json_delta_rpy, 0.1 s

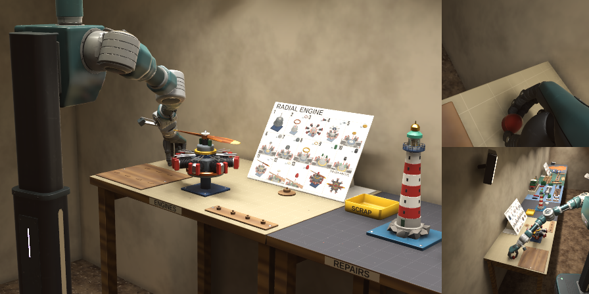R 695 92 815, -1 -1 -100, 97 24 -1, 23, tips 15 29 124, 24 67 125, 7 67 125, -10 40 64, -21 39 57. Base. Camera -1374 -1299 1433, 85 48 -22, 49 -87 0

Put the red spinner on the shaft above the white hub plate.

{"arm": {"position": {"x": 0.0, "y": 0.1, "z": 6.9}, "grip": 0.09, "middle": {"middle_x": 0.0, "middle_y": -1.0, "middle_z": -0.1}, "ring": {"ring_x": 0.0, "ring_y": -0.1, "ring_z": -1.2}}}
